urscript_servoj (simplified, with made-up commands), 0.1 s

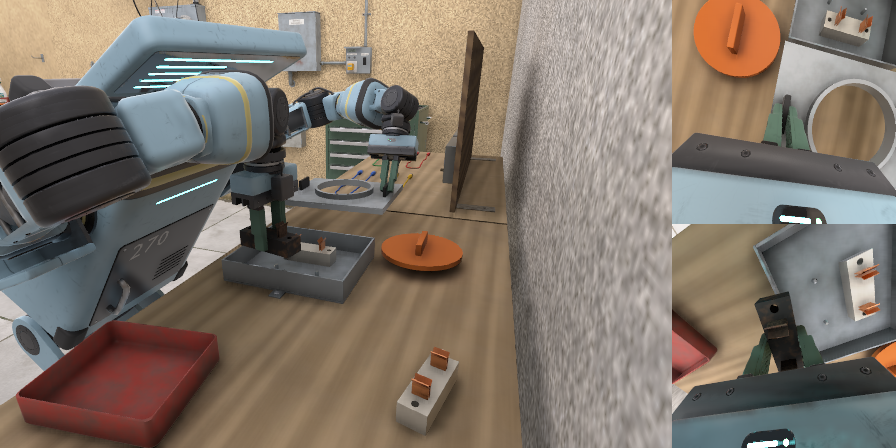R joints 147 23 -88 118 -67 89 -74, 377 -44 105, 1 1 -100, 20 98 1, 35. L joints -17 114 60 101 131 -78 119, 494 309 115, 1 -50 -87, -100 0 -1, 7. Torso joints 293. Base. Camera 702 -595 371, -33 88 -36, 94 35 0
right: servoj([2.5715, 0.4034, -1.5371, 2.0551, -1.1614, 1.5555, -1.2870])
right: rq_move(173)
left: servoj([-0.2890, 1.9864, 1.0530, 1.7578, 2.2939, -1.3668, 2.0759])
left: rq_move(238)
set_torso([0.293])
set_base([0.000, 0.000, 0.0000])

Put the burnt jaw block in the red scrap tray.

right: servoj([2.5961, 0.5683, -1.5537, 2.1731, -1.1411, 1.5676, -1.1969])
right: rq_move(255)
left: servoj([-0.2905, 1.9911, 1.0525, 1.7512, 2.3006, -1.3748, 2.0779])
left: rq_move(255)
